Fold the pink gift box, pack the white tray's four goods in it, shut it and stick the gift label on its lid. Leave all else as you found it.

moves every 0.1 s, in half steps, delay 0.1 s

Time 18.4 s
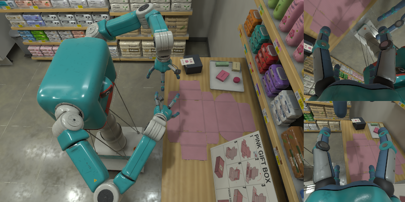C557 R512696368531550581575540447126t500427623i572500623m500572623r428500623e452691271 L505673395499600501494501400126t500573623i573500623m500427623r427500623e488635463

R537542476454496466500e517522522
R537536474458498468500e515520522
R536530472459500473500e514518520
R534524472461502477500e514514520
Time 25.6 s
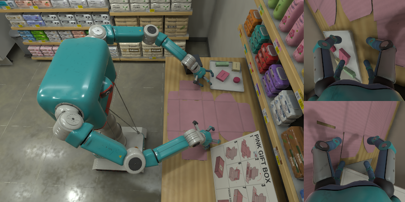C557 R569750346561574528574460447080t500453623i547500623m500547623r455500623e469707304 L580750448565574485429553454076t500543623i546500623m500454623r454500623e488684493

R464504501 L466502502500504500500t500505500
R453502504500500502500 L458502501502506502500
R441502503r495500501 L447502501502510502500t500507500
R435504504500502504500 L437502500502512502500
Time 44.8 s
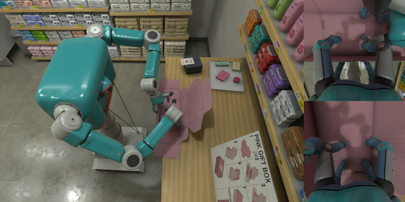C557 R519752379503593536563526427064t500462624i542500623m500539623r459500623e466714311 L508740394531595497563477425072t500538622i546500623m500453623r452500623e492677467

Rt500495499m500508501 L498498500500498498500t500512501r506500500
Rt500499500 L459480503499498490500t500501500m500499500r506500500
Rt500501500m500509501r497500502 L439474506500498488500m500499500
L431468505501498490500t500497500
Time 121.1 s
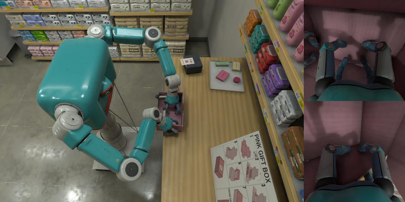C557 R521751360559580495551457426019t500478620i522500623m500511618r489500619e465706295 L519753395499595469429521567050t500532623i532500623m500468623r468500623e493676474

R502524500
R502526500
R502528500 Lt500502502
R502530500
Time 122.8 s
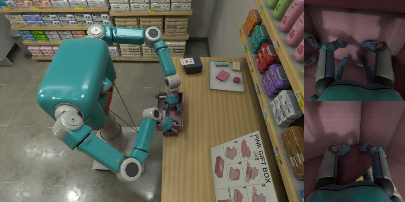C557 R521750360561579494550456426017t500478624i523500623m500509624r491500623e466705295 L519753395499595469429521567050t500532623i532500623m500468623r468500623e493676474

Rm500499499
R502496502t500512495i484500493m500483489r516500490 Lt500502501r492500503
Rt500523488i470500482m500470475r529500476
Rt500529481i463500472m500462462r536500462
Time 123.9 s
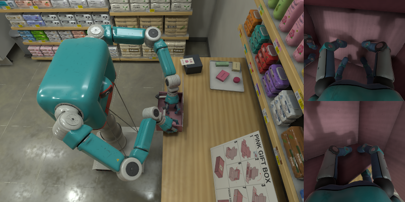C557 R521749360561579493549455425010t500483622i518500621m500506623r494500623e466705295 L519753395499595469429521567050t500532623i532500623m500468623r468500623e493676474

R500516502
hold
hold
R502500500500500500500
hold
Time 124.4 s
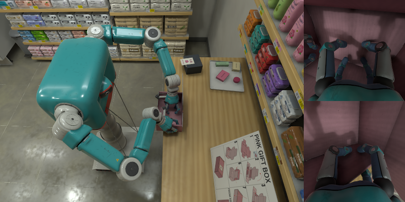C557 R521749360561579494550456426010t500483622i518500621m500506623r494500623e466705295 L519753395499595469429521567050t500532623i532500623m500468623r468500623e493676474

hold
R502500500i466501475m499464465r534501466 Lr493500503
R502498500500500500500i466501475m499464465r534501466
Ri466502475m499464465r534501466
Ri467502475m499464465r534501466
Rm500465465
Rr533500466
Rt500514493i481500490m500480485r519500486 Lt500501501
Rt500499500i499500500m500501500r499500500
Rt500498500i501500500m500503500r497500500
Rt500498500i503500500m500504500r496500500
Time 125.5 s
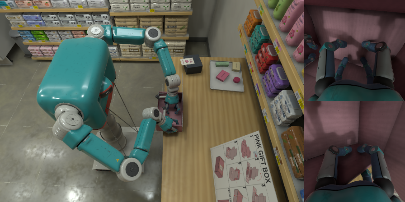C557 R521749360561579494550456426013t500481622i519500622m500508623r492500623e466705295 L519753395499595469429521567050t500532623i532500623m500468623r468500623e493676474

Rt500499500
hold
Ri501500500
Rt500499499r501500500
Rm500499500r501500500
hold
Lt500502501
R502504500498502500500t500501500
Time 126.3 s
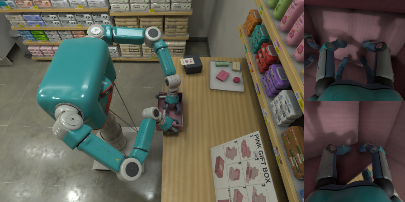C557 R521749360561579494550456426018t500479621i522500622m500510623r490500623e466705295 L519753395499595469429521567050t500532623i532500623m500468623r468500623e493676474

R502510500 Lr493500502
R500514500
R500518500500502500500
R502522500
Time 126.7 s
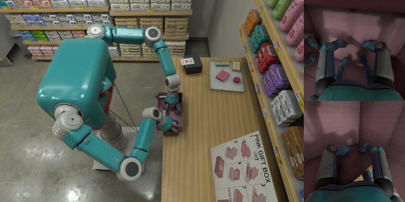C557 R521750360561579494550456426017t500479622i522500622m500510623r490500623e465705295 L519753395499595469429521567050t500532623i532500623m500468623r468500623e493676474

R502524500
R502526500 Lt500502500
R502530500t500500501
R502532500
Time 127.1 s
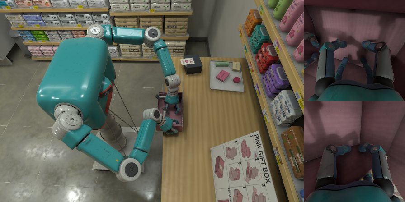C557 R521751360560580496551458425017t500479622i522500622m500510623r490500623e465706295 L519753395499595469429521567050t500532623i532500623m500468623r468500623e493676474

R502532500
R502532500i499500500
Ri497500500 Lt500502501
Ri495500500r501500500
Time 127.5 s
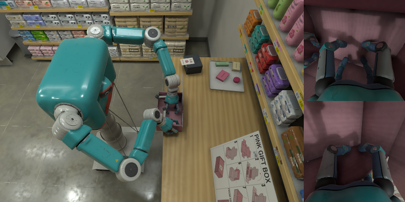C557 R521752360558581496552459425017t500479622i521500622m500510623r490500623e465705295 L519753395499595469429521567050t500532623i532500623m500468623r468500623e493676474

Ri495500500
Rt500500499i495500499
R502526498t500492500i503500500m500512500r488500500
R503518494t500486501i512500500m500526499r474500499
R503510494t500488501i514500500m500523499r475500499
R502502496t500495501i514500500m500514500r485500500
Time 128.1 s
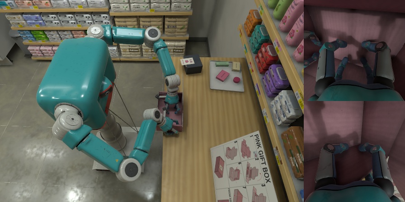C557 R521751360559581495552458425046t500469623i528500623m500528623r472500623e465705294 L519753395499595469429521567050t500532623i532500623m500468623r468500623e493676474

R502500498i505500500r496500500
R502500500497502494500t500501500m500500501
Ri498500501
R501502504 Lr494500502
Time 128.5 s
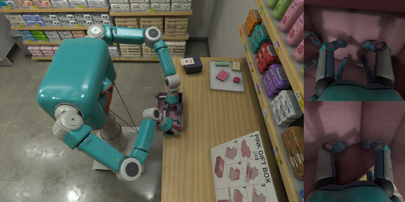C557 R521751360560579493550456425051t500468623i533500623m500532623r468500623e465705295 L519753395499595469429521567050t500532623i532500623m500468623r468500623e493676474

R501502510
R502504514i499500500
R502504516 Lr494500503
hold
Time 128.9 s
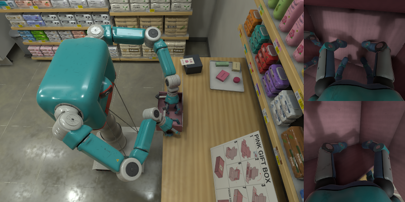C557 R521751360561579495551456426050t500468623i532500623m500532623r468500623e466705295 L519753395499595469429521567050t500532623i532500623m500468623r468500623e493676474

hold
hold
R502502502 Lt500502501
R501502494
R499504490
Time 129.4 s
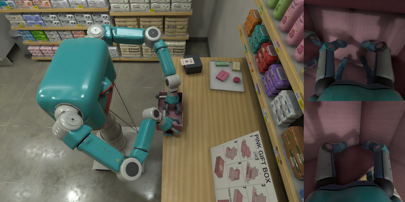C557 R521751361561579495551456426050t500468623i532500623m500532623r468500623e465705295 L519753395499595469429521567050t500532623i532500623m500468623r468500623e493676474

R500504486
R500506484
R500508482
hold
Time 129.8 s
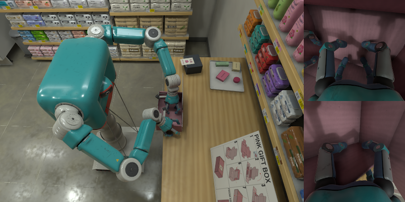C557 R521751359561579493549455425050t500468623i532500623m500532623r468500623e465705294 L519753394499595469429522567049t500531623i532500623m500468623r469500623e493676474

hold
Lr493500502
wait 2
R499514490 Lt500503501r492500502
R501520490
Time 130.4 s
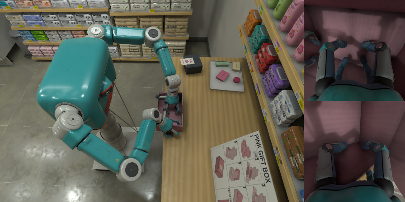C557 R521751358561579492549455425050t500468623i532500623m500532623r468500623e465705294 L519753394499595468429522567049t500531623i532500623m500468623r469500623e493676474

R499522490
R499524490
R501526490
Lt500504501
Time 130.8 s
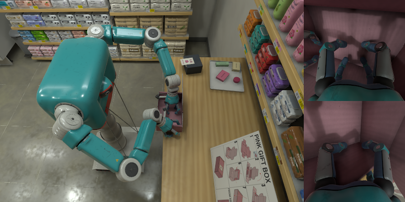C557 R521751359560580493549456425049t500469623i532500623m500532623r468500623e465705294 L519753394499595468429522567049t500531623i532500623m500468623r469500623e493676474

R501526488 Lr492500502
hold
R501528488 Lr491500502
Rt500498501
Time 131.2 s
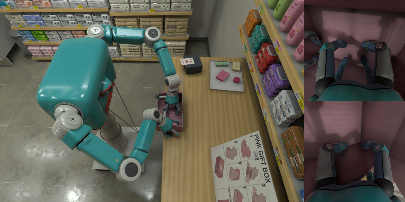C557 R521751359559580493550457425049t500469623i532500623m500532623r468500623e465705294 L519753394499595468429522567049t500531623i532500623m500468623r469500623e493676474

hold
hold
Rt500504501i495500500m500494500r504500501
Lt500505501
Rt500505500i494500500r504500500
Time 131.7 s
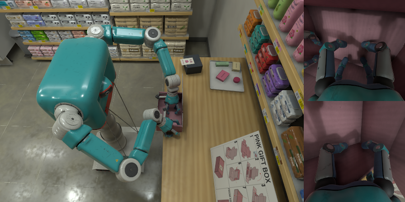C557 R521752359559580494550457425043t500472624i529500623m500528623r470500623e465705294 L519753394499595468429522567049t500531623i532500623m500468623r469500623e493676474

Rt500506500i494500500m500494500r506500500
Rt500507500i494500500m500494500r506500500
Rt500501500i499500500m500494500 Lr490500502
R502528486t500500499m500494500r506500500
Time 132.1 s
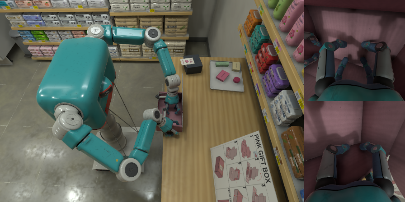C557 R521752359559581494550458425033t500476624i526500624m500522624r476500623e465705294 L519753394499595468429522567049t500531623i532500623m500468623r469500623e493676474

Rm500494500r506500500 Lt500505502
R502530486i500500499m500494500r506500500
Rm500494499r506500499
Rm500494500r506500500
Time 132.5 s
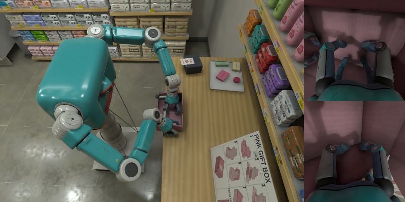C557 R521752359559581494550458425028t500474624i526500623m500516623r482500623e465705294 L519753394499595468429522567049t500531623i532500623m500468623r468500623e493676474

Rm500494500r506500500
Rm500495500r505500500 Lt500506501
Rm500494500r506500500
Rm500494500r506500500 Lt500507501
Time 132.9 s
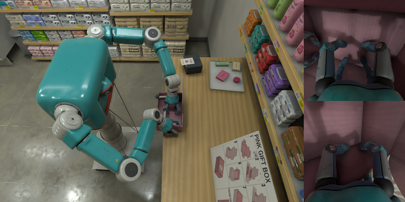C557 R521752359559581494550458425022t500475624i527500623m500510624r488500624e465705294 L519753394499595468429522567049t500531623i532500623m500468623r468500623e493676474

Rm500494500r506500500 Lr490500502
Rm500495499r506500499
Rt500505498i494500498m500492496r507500496
Rt500515494i480500492m500480486r520500487 Lt500507502
Rt500523488i469500483m500470474r530500475
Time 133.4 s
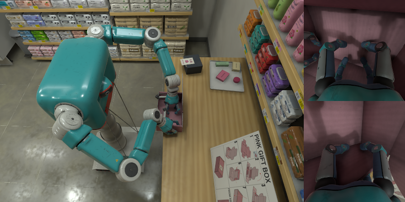C557 R521752359559581494550458425016t500476623i525500623m500505624r493500624e465705294 L519753394499595468429522567049t500531623i532500623m500468623r468500623e493676474

Rt500524487i468500481m500468471r532500472
Rt500523487i469500481m500468471r532500472 Lr490500503
hold
R500530484t500521488r531500473 Lt500508502
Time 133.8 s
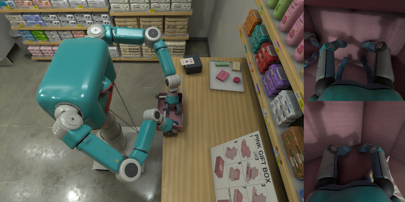C557 R521752359559581496552459425010t500481622i520500622m500504623r494500622e465705294 L519753394499595468429522567049t500531623i532500623m500468623r468500623e493676474

Ri471500481
hold
hold
hold
Lr489500503
R500532484
hold
hold
R502530484
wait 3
Rt500511495i484500493m500482488r518500489
Rt500499500i499500500m500499500r501500500
Rt500499500i501500500m500501500r499500500
Rt500498499i502500499m500502499r498500499
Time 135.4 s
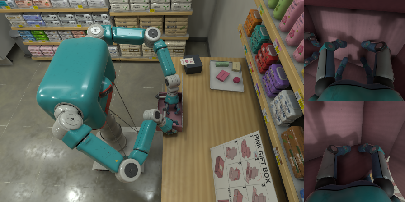C557 R521752359559581496552459425014t500478623i522500622m500505624r493500624e465705294 L519753394499595468429522567049t500531623i532500623m500468623r468500623e493676474

R502530484t500498499i502500499m500503499r498500498 Lt500508501
Rt500493500i507500500m500511499r489500499
Rt500487501i513500501m500522500r480500500
Rt500486501i514500501
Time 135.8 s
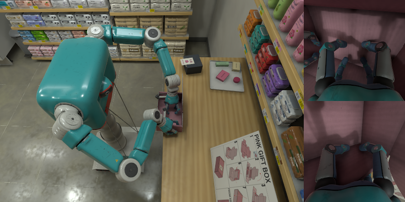C557 R521752359558581494551458425025t500473622i527500622m500511623r487500622e465705294 L519753394499595468429522567050t500532623i532500623m500468623r468500623e493676474

Rt500493501i508500501
Rt500493501i499500500 Lr488500502
Rt500493501i494500500m500503500 Lt500506502
Rt500492502i494500500
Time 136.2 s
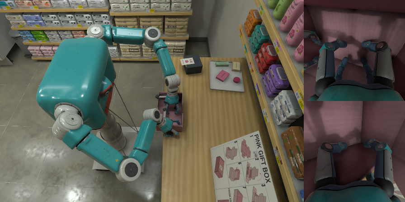C557 R521752359559580493550457425046t500469622i535500623m500528623r471500623e465705294 L519753394499595468429522567050t500532623i532500623m500468623r468500623e493676474

Rt500492502r499500500
Rt500491502i498500500
R501530488 Lt500505501
Rt500490503
hold
Rt500489503 Lt500505502
hold
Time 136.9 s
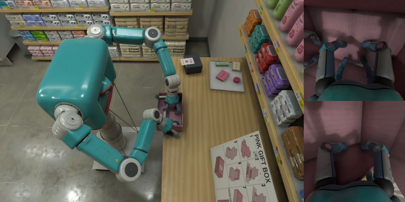C557 R521752359559580493550457425047t500469622i530500623m500529623r470500623e465705294 L519753394499595468429522567050t500532623i532500623m500468623r468500623e493676474

Rt500488503
Rt500487503
R502504498500500500500 Lt500505501
R500508496499500496500t500486503
R500508498t500497502
R496500500497498494500t500505499i494500498m500494498r506500498 Lr490500502
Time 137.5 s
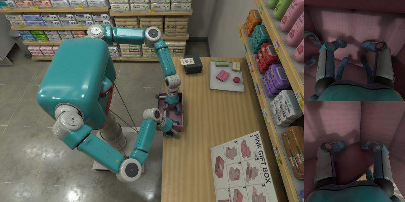C557 R521751359560580493549457424051t500465624i530500623m500529623r470500623e465705294 L519753394499595469429521567050t500532623i532500623m500468623r467500623e493676474

R496494501t500512496i486500495m500486495r514500495 Lt500504501r490500502
R498490500t500516494i481500493m500481493r519500493 Lr490500503
Rt500501500i503500501m500505502r495500502 Lt500504502
Rt500495502i507500502
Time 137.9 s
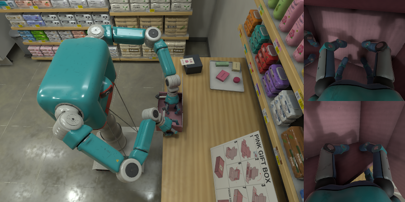C557 R521750359561579493549455425027t500476621i523500621m500516619r484500619e465704294 L519753394499595469429521567050t500532623i532500623m500468623r468500623e493676474

Rt500493503i509500503 Lr490500503
Ri506500502
Rt500499500i502500500
Ri499500499 Lr491500503
Rt500501500i498500499 Lt500503501
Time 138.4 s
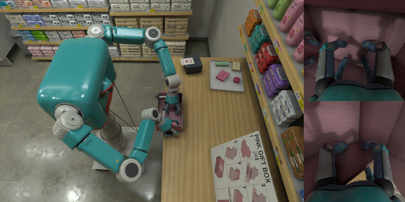C557 R521749359562578493549455425046t500470623i531500623m500529623r471500623e465704294 L519753394499595469429521567050t500532623i532500623m500468623r468500623e493676474

R496490501503500508500
R487476504507500523500
R479468505506500535500
R475468505503500541500
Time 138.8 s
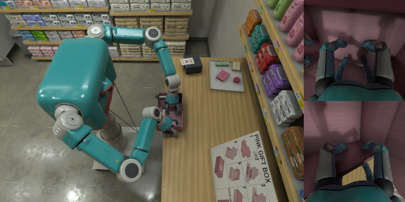C557 R517746359549587495555465424045t500470623i530500623m500529623r471500623e467701294 L519753394499595469429521567050t500532624i532500623m500468623r468500623e493676474

R471470506498502544500 Lt500503500
R467472510496504550500
R473478509495502542500
R485488504497500524500
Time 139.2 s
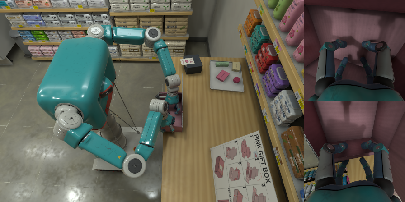C557 R510740361517598493562483423045t500470623i530500623m500529623r471500623e472696299 L519753394499595469429521567050t500532623i532500623m500468623r469500623e493676474

R494496501499500510500
hold
Lt500502501
Lr490500502
hold
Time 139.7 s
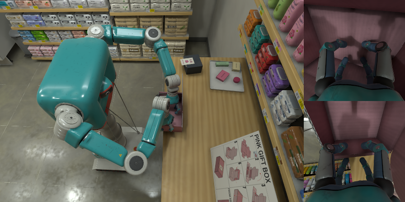C557 R509740361513599492563486424045t500470623i530500623m500529623r471500623e473696300 L519753394499595469429521567050t500532623i532500623m500468623r469500623e493676474

R502498498t500506500i495500500m500495500r505500500
R507498495
R507498493t500506500i495500500m500495500r505500500
R504500497t500506500i495500500m500495500r505500500 Lt500502501r489500502
Rt500506500i495500500m500495500r505500500
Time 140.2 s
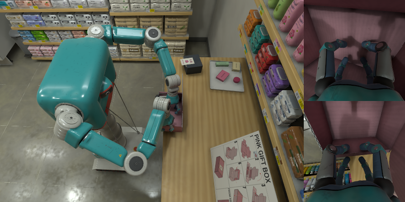C557 R510740360513599492563486424034t500476624i525500623m500524623r476500623e473695299 L519753394499595469429521567050t500532623i532500623m500468623r469500623e493676474

Rt500501499i495500500m500495500r505500500
Rt500499499i495500500m500494500r505500500
Ri499500500m500494500r505500500 Lr489500503
Rm500494500r506500500
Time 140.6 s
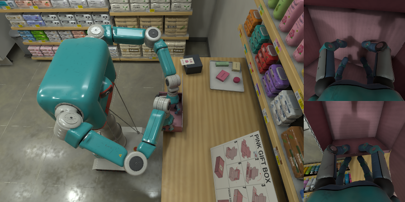C557 R510740360513599492563486424028t500477623i522500624m500518624r481500623e473695299 L519753394498595469429521567050t500532623i532500623m500468623r468500623e493676474

R500498496512500500500m500494500r506500500 Lt500501501
R501496494532496498500m500494500r506500500
R499496494543494497500m500494500r506500500
R499494494541494497500i500500499m500494499r506500499
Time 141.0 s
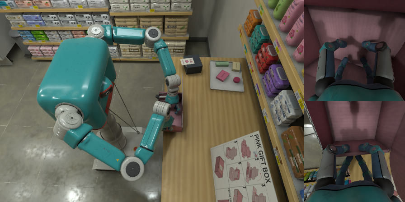C557 R510740360514598512565500424021t500476623i523500624m500511624r488500624e467698291 L519753394499595469429521567050t500532623i532500623m500468623r468500623e493676474

R500494496533496496500i499500499m500494499r506500499
R502496496523498497500m500494500r506500500
R502496498512498500500m500495500r505500500 Lt500501501
Rm500496499
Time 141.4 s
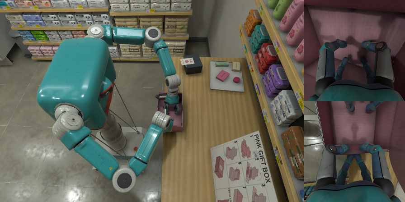C557 R510739360516594529566512426018t500476623i523500623m500507625r492500624e461701285 L519753394499595469429521567050t500532623i532500623m500468623r468500623e493676474

Rt500508497i488500496m500488493r511500493
Rt500514494i481500491m500481486r519500486
Rt500516493i479500490m500479484r521500484
Ri482500490r520500485
Ri483500492
R500498498t500507497i491500496m500488493r511500493
Rt500499500i500500501m500500501r500500501
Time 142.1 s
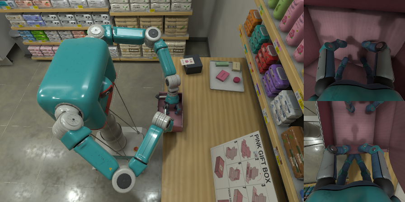C557 R510739360516594530567512426017t500477623i521500623m500508624r492500624e462701285 L519753394499595469429521567050t500532623i532500623m500468623r468500623e493676474

Rt500498500i502500500m500502500r498500500 Lr488500502
Rt500497500i503500500m500503500r497500500
Rt500497499i503500499m500504499r496500499
Rt500495500i505500500m500509500r491500500
Rt500495500i506500501m500515500r486500500
Ri505500501m500513500
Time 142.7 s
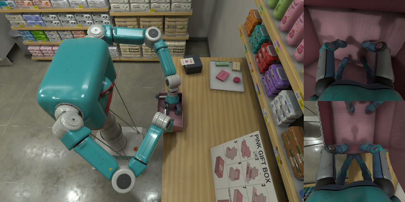C557 R510739360515594530567512426027t500472623i525500622m500513624r487500623e461701285 L519753394498595469429521567050t500532623i532500623m500468623r468500623e493676474

R501500504492502501500t500501500i501500501 Lr488500503
R501502506478504501500t500504500i497500500
R503504510463504503500t500506500i496500500
R502504512451506506500
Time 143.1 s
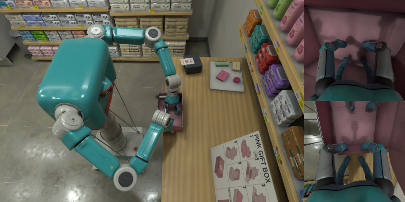C557 R510739360515597518565504424037t500473623i527500623m500524624r477500623e467698291 L519753394498595469429521567050t500532623i532500623m500468623r468500623e493676474

R500502512455506504500i498500500
R501502506472504500500
R500500500488502500500
Lt500501501
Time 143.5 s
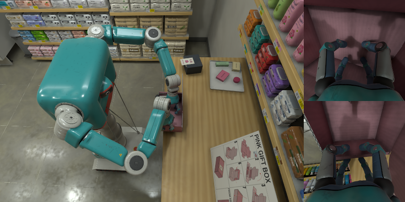C557 R510740361513599491562485423034t500476623i524500623m500524624r476500623e474694300 L519753394499595469429521567050t500532623i532500623m500468623r468500623e493676474

hold
R502500502
Lr487500502
hold
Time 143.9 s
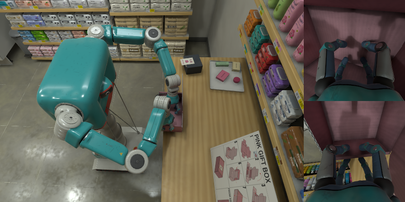C557 R510740361513599490562484423034t500476623i524500623m500524624r476500623e474694301 L519753394499595469429521567050t500532623i532500623m500468623r468500623e493676474

Rt500505500i495500500m500494500r505500500
hold
Ri495500500m500494500r506500500
Rt500505500i495500500m500494499r506500500
Ri495500500m500494500r506500500
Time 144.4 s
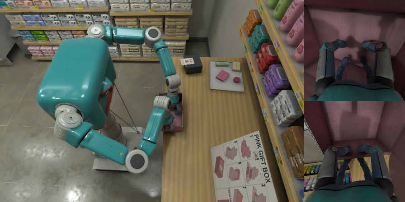C557 R510740362513599490562484423024t500481623i519500623m500519624r481500623e474694301 L519753394498595469429521567050t500532623i532500623m500468623r468500623e493676474

Rt500505500i495500500m500494500r506500500
Rt500505500i495500500m500495500r506500500
Rt500499500i499500500m500494500r502500500
Rt500508496i488500494m500487493r513500493
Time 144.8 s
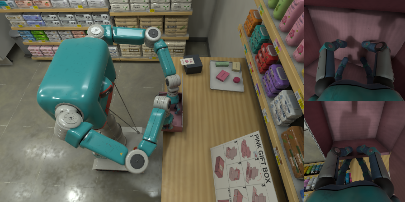C557 R510740362513599491562485423016t500485624i516500624m500514624r486500625e474694301 L519753394498595469429521567050t500532623i532500623m500468623r468500623e493676474

Rt500516490i477500485m500477484r524500484
Rt500519488i473500481m500474480r527500480
Rt500515491i478500486m500480486r521500486
Rt500514492m500480487r520500487
Lt500502501
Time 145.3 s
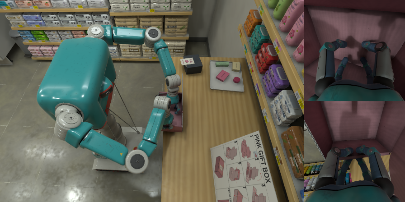C557 R510741361513599491562485423011t500487622i514500623m500511623r489500622e474695301 L519753394498595469429521567050t500532623i532500623m500468623r468500623e493676474

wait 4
R498494500
hold
Ri477499485m501479485r521499486
Rt500517490i474499483m501476483r524499484 Lr486500502
Rt500519488i471499480m501473480r526499481
R500494498502500500500i470499478m501472479r528499479
R499492496520498499500i470499478m501472479
